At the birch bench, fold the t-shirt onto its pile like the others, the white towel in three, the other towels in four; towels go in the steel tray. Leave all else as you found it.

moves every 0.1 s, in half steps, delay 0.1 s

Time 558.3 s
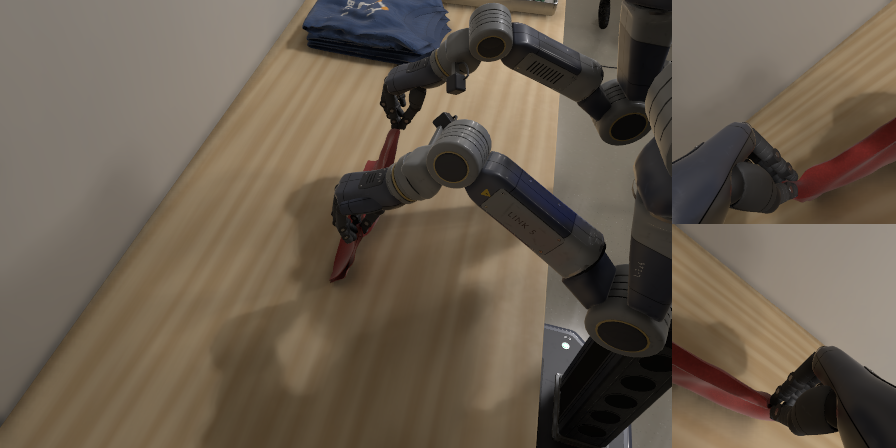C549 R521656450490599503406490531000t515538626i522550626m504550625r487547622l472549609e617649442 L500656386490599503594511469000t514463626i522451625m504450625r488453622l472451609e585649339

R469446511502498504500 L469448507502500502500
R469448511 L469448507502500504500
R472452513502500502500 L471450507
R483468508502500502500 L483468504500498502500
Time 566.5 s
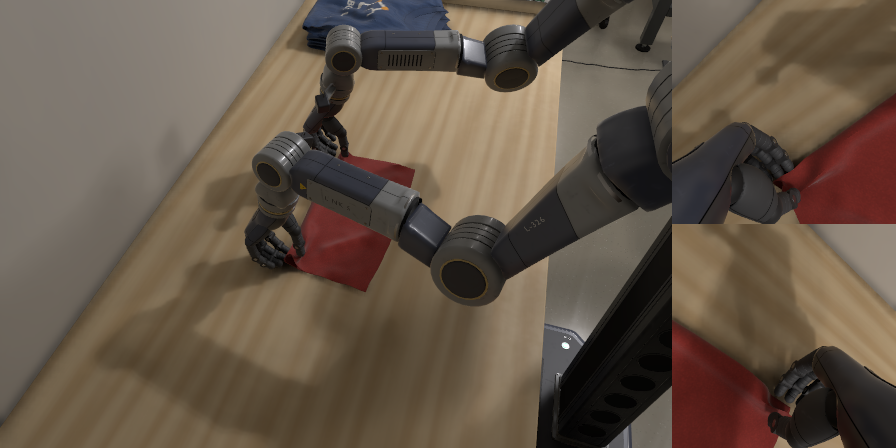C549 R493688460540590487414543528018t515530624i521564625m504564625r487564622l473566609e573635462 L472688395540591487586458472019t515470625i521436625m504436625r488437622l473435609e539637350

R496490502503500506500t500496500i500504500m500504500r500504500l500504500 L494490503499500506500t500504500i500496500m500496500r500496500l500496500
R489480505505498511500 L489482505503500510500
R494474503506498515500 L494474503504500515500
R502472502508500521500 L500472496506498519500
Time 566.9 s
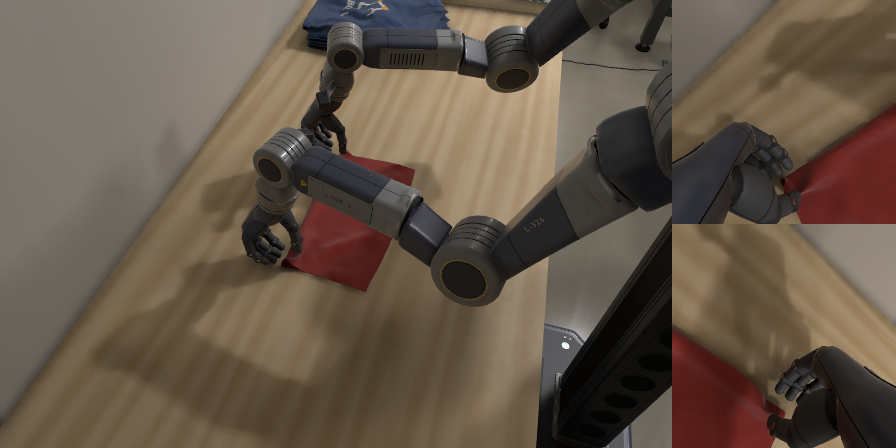C549 R491684460534594490411535528025t515527624i521567625m503567625r487568622l473570609e575636462 L470685396534593489589464471026t515473625i521433625m504433625r488433622l473431609e540637350

R512468499507500525500 L509468493507498525500l500499500
R519466496509500527500 L517466490509500529500
R523464495509500529500 L521464488511502529500
R525466495509500527500 L521468488509500527500
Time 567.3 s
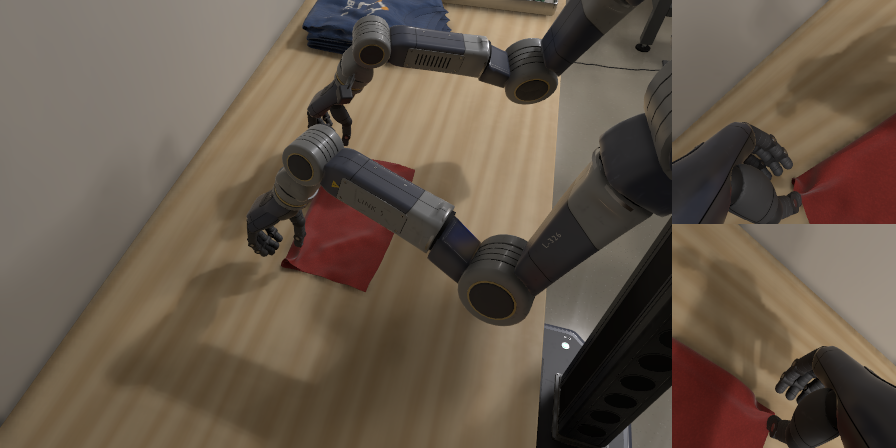C549 R493677460514599496406514530026t515526624i521567625m503568625r487568622l473570609e587643459 L472678394514599495594485470026t515474624i521433625m504432625r488433622l473430609e551644345

R516480498506500517500 L513480493504500517500
hold
R498500500 L500500500500500500500
hold
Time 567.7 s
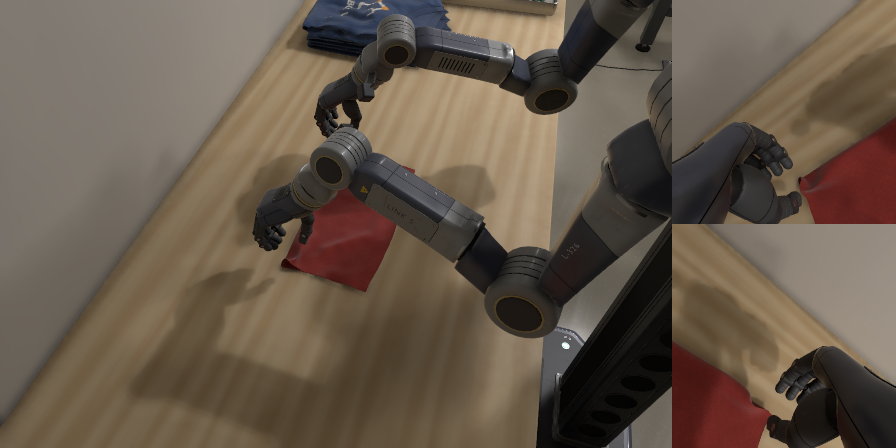C549 R494675460506600498405506530026t515526624i521567625m503568625r487568622l473570609e591645457 L473675394506600497595493470026t515474625i521433625m504432625r488433622l473430609e556645344

hold
hold
R506498499 L504498498
R506498499 L504498498
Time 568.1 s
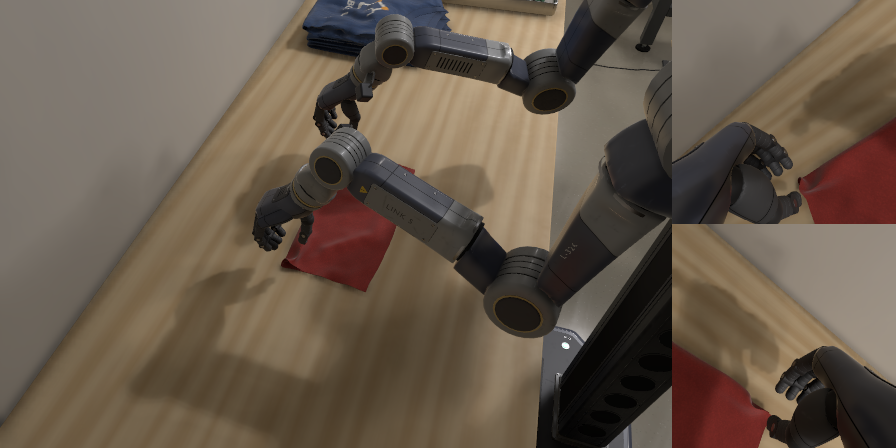C549 R495675460506600498405507530026t515526624i521567625m503568625r487568622l473570609e591645457 L473675394506600497595493470026t515474625i521433625m504432625r488433622l473430609e556645344

hold
L502498498
hold
hold
R534502488500500502500t500495500i500505500m501505500r500505500l500505500 L533504496502502502500t500505500i500495500m500495500r500495500l500495500
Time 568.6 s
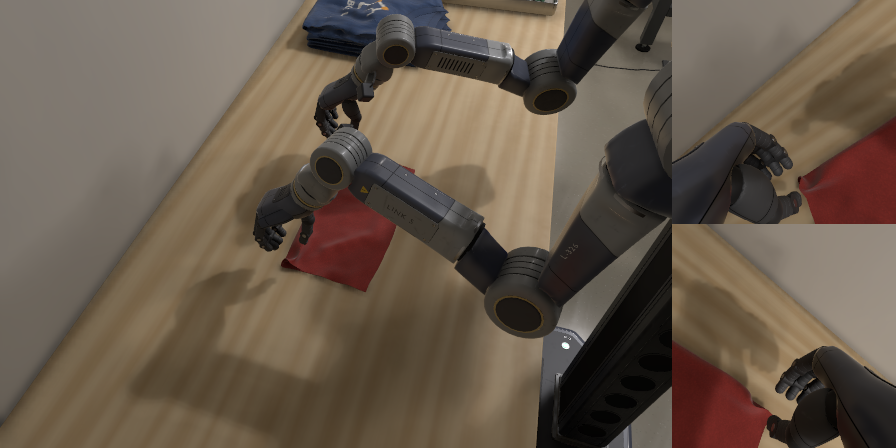C549 R495675460506600498405507530026t515526624i521567625m503568625r487568622l473570609e592645457 L473675393507600497595493470026t515474625i521433625m504432625r488433622l473430609e556646344

R563508477501500506500 L561508491504504504500
R578510473503500506500m500504500 L576508488503506506500
R578508473503498506500 L576508488503506506500r500498500
R573512474501498506500 L570512490503506506500
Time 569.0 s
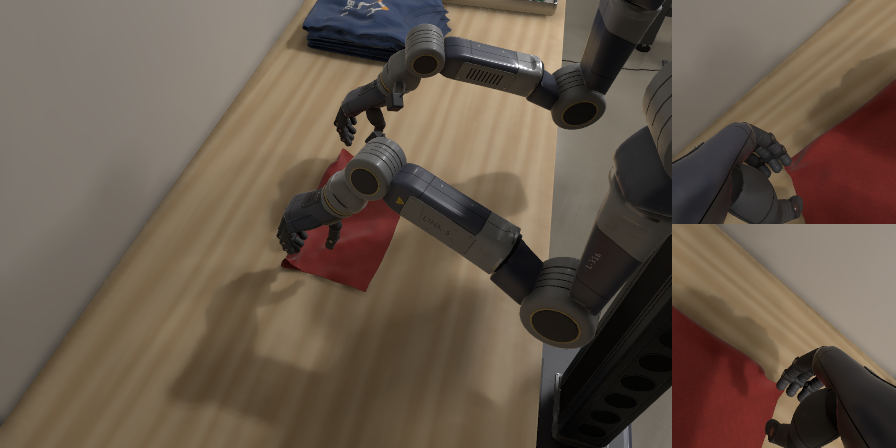C549 R510677455502600500404502530035t515522624i521572625m504572625r487573622l473574609e608649448 L488677391502600499594498466036t515478624i521428625m504428625r488428622l473425609e573649341

R567516477502500504500 L563514491503506506500
R557520480502500504500 L555520490502504504500
R548526483 L547526491500502502500
R533532490 L533532494
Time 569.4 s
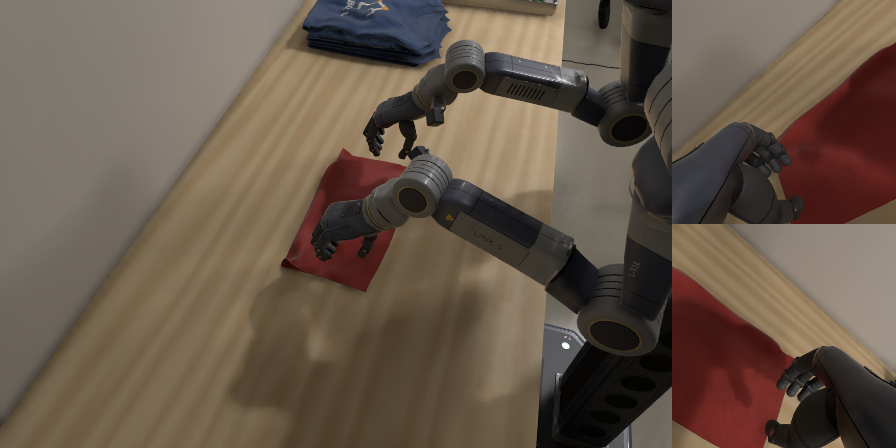C549 R522681451498600500404498529036t515522624i521572625m504572625r487573622l473575609e624648436 L500681390499600501593502463036t515479624i521428625m504428625r488427622l473425609e589649338

R521536494 L521536494
R511536495 L510536497
R504530498 L504530498
R504518498 L504518498
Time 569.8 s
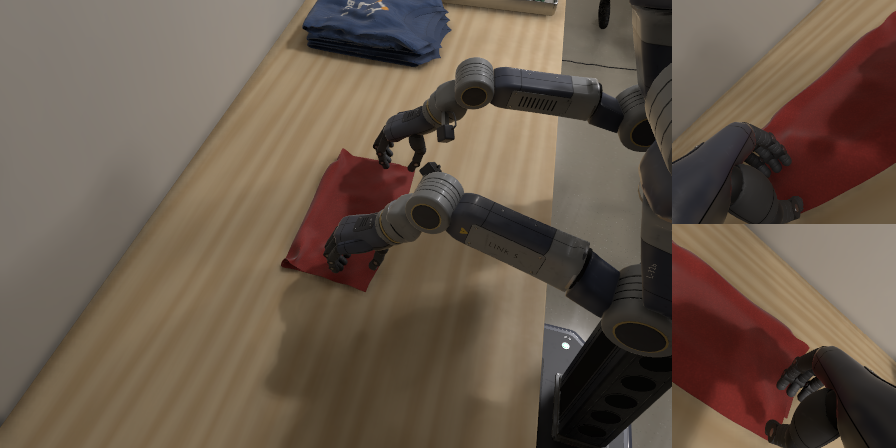C549 R525689450499600500404499529036t515522624i521572625m504572625r487573622l473575609e628648433 L503689389499600501593501463036t515479624i521428625m504428625r488427622l473425609e593648338

hold
hold
hold
hold
hold
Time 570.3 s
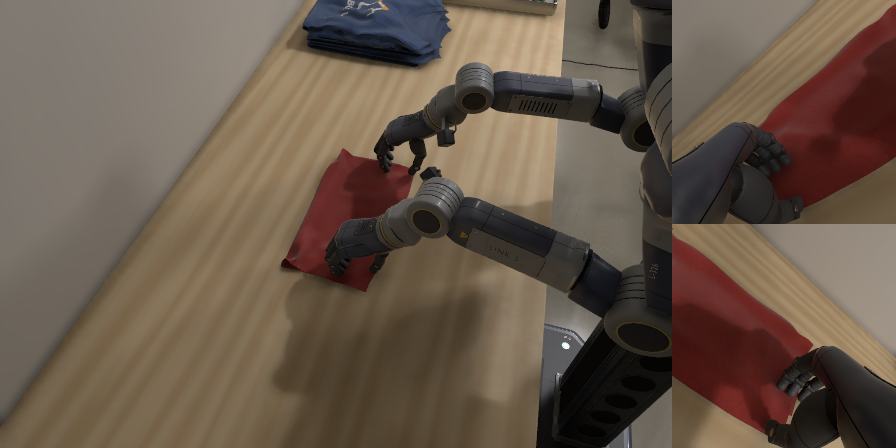C549 R525690450499600500404499529036t515522624i521572625m504572625r487573622l473575609e628647433 L503690389499600501593501463036t515479624i521428625m504428625r488427622l473425609e594648338

R500500500 L498500500
R498500502 L498500502
hold
hold
hold
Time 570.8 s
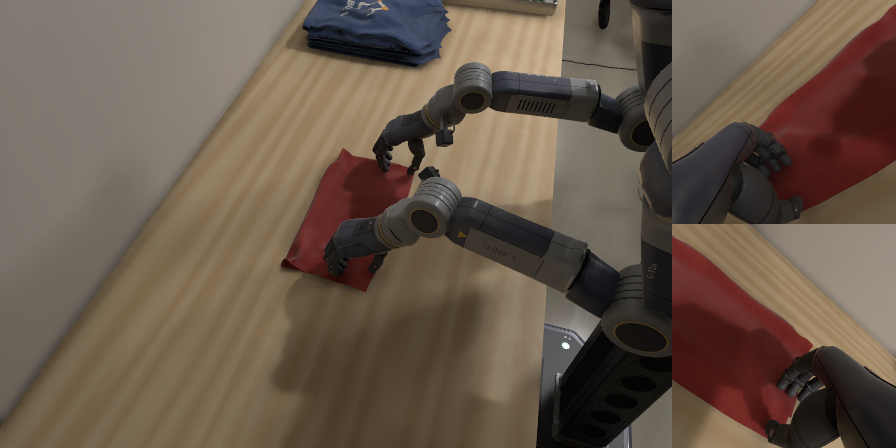C549 R525690450499600500404499529036t515522624i521572625m504572625r487573622l473575609e628648433 L502690389499600501593501463036t515479624i521428625m504428625r488427622l473425609e593648338

R502500498 L502500498
R502502498 L502504498
R502504498 L500506498
L500506500
R502502500 L502506500
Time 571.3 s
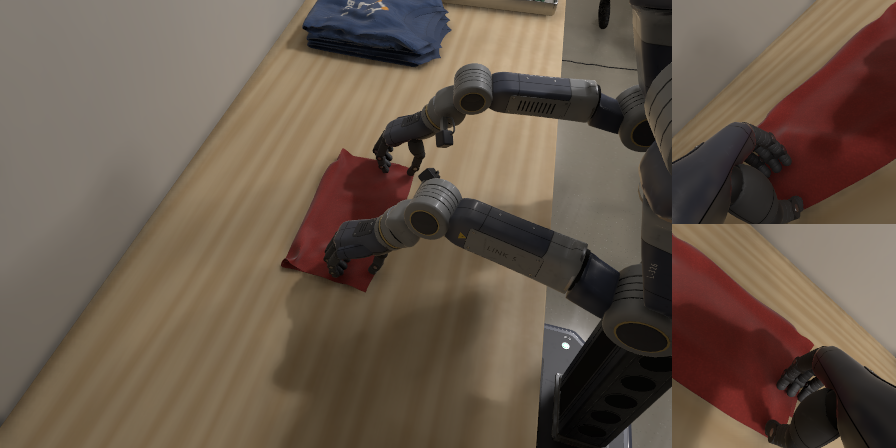C549 R525690450499600500404499529036t515522624i521572625m504572625r487573622l473575609e628647433 L502691389499600501593501463036t515479624i521428625m504428625r488427622l473425609e593648338

hold
R500502500
R500504500
hold
R502504500 Lt501499500
hold
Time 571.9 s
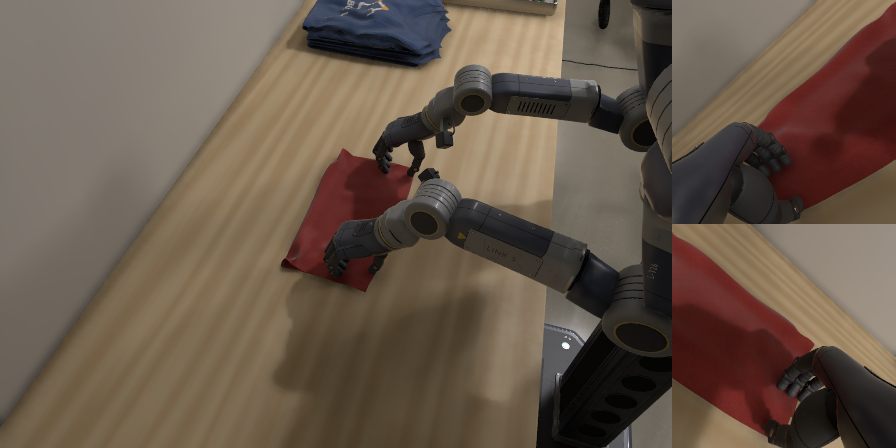C549 R525691450498600500404498529036t515521624i521572625m504572625r487573622l473575609e628648433 L502691389499600501593501463036t515479624i521428625m504428625r488427622l473425609e593648338

Rm501500501
Rt501500501
Rt501505500i500495500m500496500r500495500l500496500 Lt500495500i500505500m500505500r500505500l500504500
Rt500505500m500495500
R502506498t500506500i500495500r500495500 Lr500505500l500504500
Rt500505500i500495500m500495500r500495500l500495500 L500508500t500495500i500505500m500505500r500505500l500505500
Rt500505500i500495500m500495500r500495500 Lt501495500i500505500m500505500r500505500l500505500
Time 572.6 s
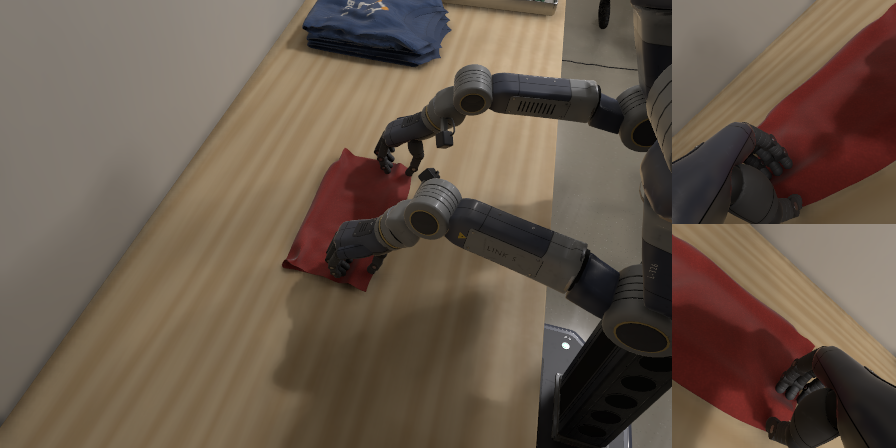C549 R525691450498600500404498529026t515525625i521567626m504567625r487567622l473570610e628648433 L502691389499600501593501463029t514476625i521433625m504433625r488433622l472430609e593648338

Rt500505500i500495500r500495500l500495500 L502506498i500505500m500505500r500505500l500505500
R500508500t500505500i500494500m500495500r500495500l500495500 Lt501494500i500505500m500505500r500506500l500506500
Rt500505500i500494500m500495500r500495500l500494500 L500506500t500494500i500505500m500505500r500505500l500506500
R502506500t500506500i500494500r500495500l500494500 Lt500494500i500505500m500505500r500506500l500506500
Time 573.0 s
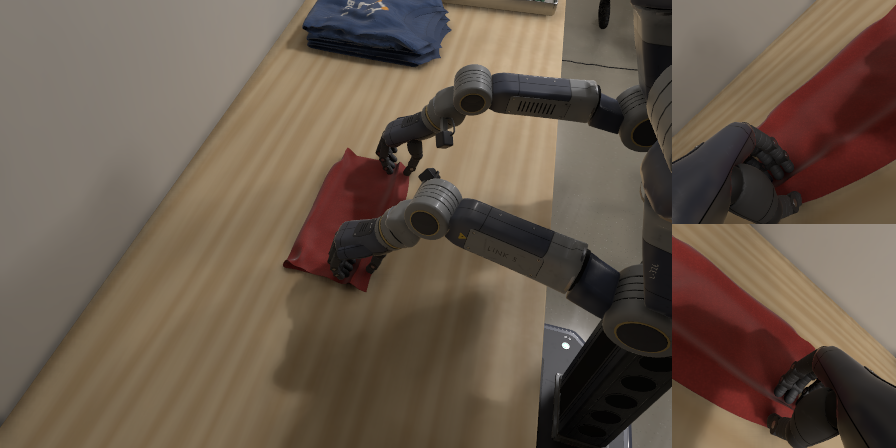C549 R525690450498600500404498529016t515530625i521561626m504561625r487560622l472563610e628648433 L502691389499600501593501463019t515472625i521439626m504439625r488440622l472438610e593648338

Rt500506499i500493499m500495500r500494500l500494500 Lt500493500i500506500m500505500r500506500l500506500
Rt500507499i500493499m500495500r500494500l500494500 Lt500493500i500506500m500505500r500506500l500506500
Rt500507499i500493499m500495500r500494500l500494500 Lt500492499i500506500m500505500r500506500l500506500
Ri500494500m500495500r500494500l500494500 Lt500491499i500507499m500505500r500506500l501506500
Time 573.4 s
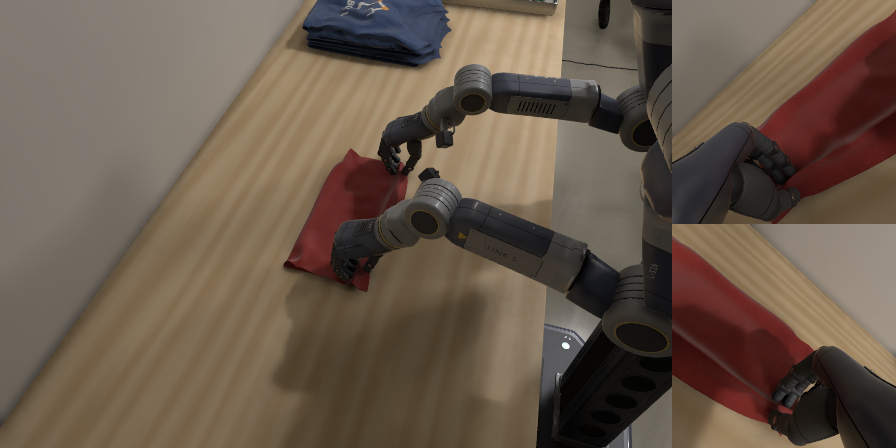C549 R525690450498600500404498529006t515534625i521555626m504556625r487553622l472556610e628648433 L502690389499600501593501463008t515467625i521445626m504445626r487447622l472445610e593648338

Rt500500499i500494500m500495500r500494500l500494500 L500504498t500491499i500507499m500505500r500506500l501506500
R502508498i500493499m500495500l500495499 Lt500497499i500507498m500506499
Rm500494499 L500506500m500506500
Rt500503500i500498500m500500499 L502506500t501491498i499503499m500502499
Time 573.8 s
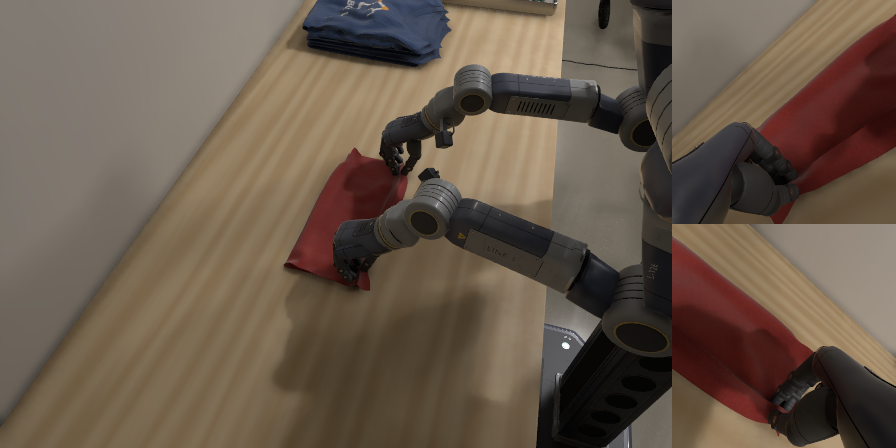C549 R524691450498600501404498529002t516532624i521548625m504550625r487548622l472549609e628648433 L502690389499600501593502463001t515466625i522450625m504450626r487453622l473451610e593648338

Rt500509498i499498499m500500499 Lt501486496i499505498m500501498
Rt500513497i499496498m500499499 Lt502482495i499506498m500502498
Rt501513496i499494498
hold
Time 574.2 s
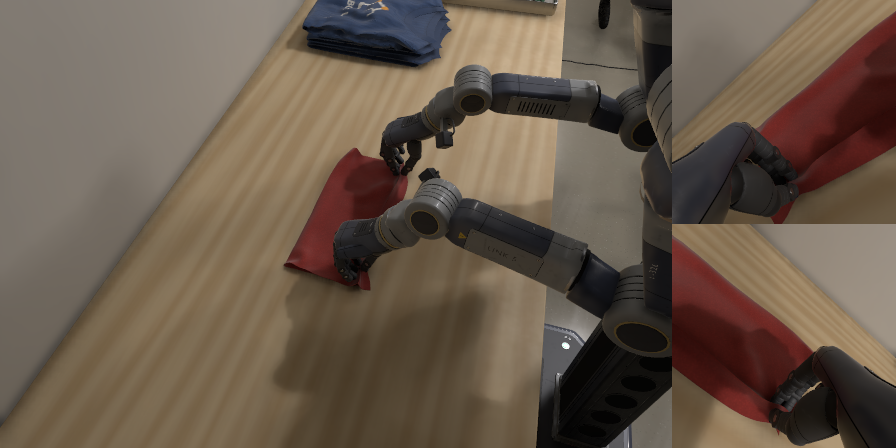C549 R525691450498600500404498529001t515534624i521549625m504551625r487547622l472549609e628648433 L502690389498600501593502463000t515464625i522449626m504449625r487453622l473451610e593648338

R502508500
hold
hold
hold
hold
hold
L502508498
hold
L502506498
hold
hold
hold
L502508498
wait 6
R498494502 L498494500
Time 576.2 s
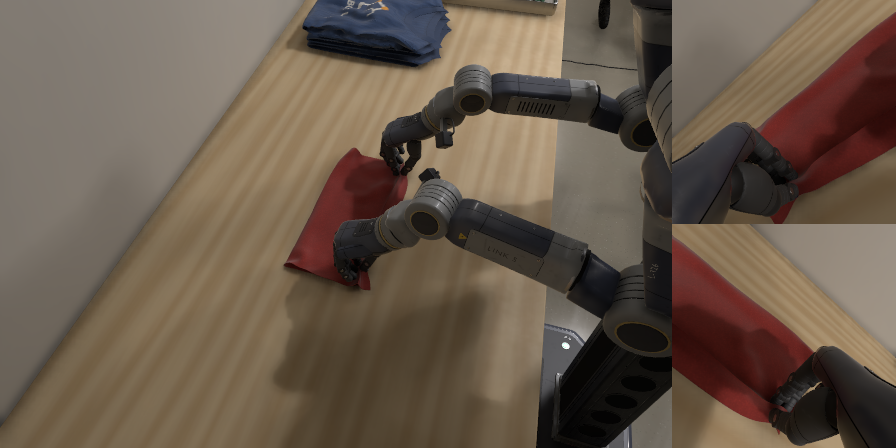C549 R525691450498600500404498529001t515534624i521549625m504551625r487547622l472549609e628648433 L502690389498600501593502463000t515464625i522450626m504449625r487453622l473451610e593648338

R492482503 L496482502
R486474502 L492474503
R488470503 L492470503
R487470505500498498500 L492470503
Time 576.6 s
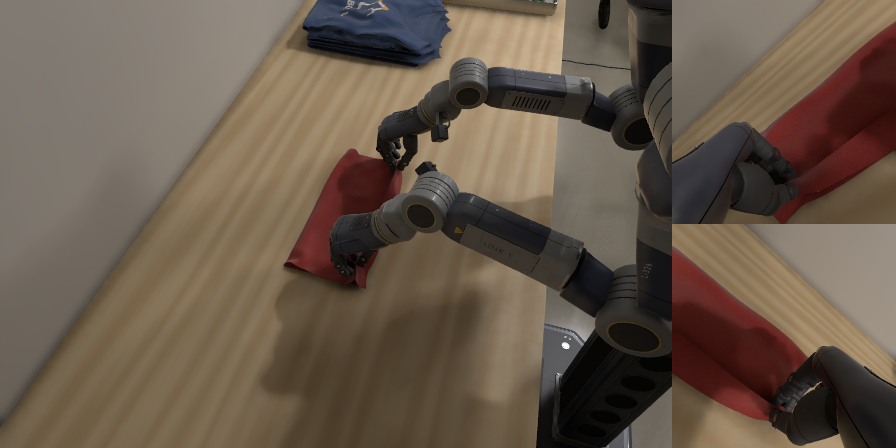C549 R522686451499600500404499529000t515534624i521549625m504550625r487547622l472549609e624648436 L500686390499600501593501463000t515464625i522449626m504449626r487453622l473451610e590649338

R485472504 L490472503500498498500
R483474504 L488474503498498498500
R485476504 L488476503
R492484503 L494484503
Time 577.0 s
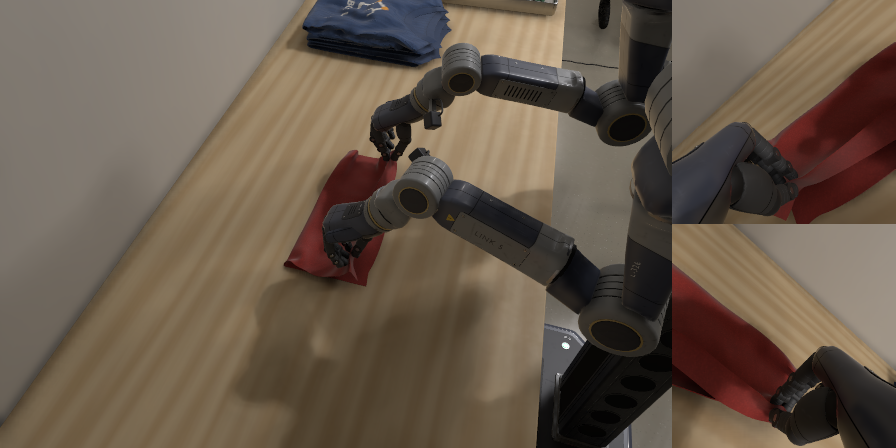C549 R518680452500600500404500529000t515535624i521549625m504550624r487547622l472549609e619649440 L498680390500600500593500464000t515463625i522449626m504449626r487453622l473451610e585649339

hold
hold
hold
R502498500
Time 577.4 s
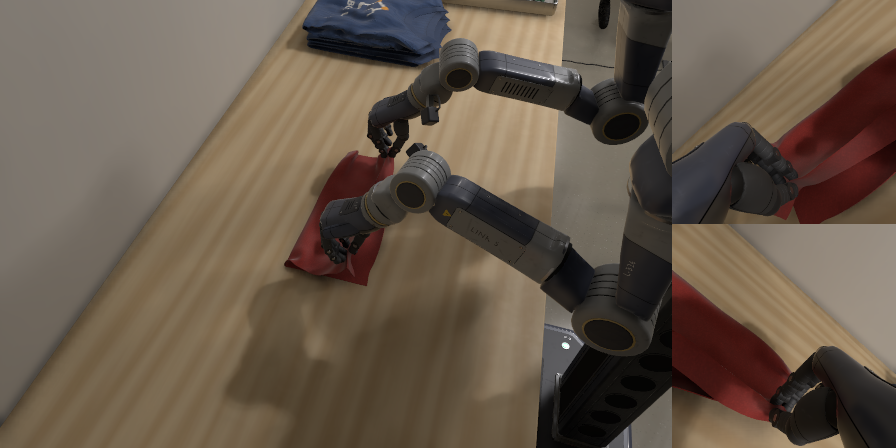C549 R518679452500600500404500529000t515535624i521549625m504550624r487547622l472549609e619649440 L497679391500600500593500464000t515463625i522449626m503449626r487453622l473451610e584649339

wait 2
R502500500500500498500
R504502498 L504502498
R515508494 L510510497
R523516493 L515516496500498498500
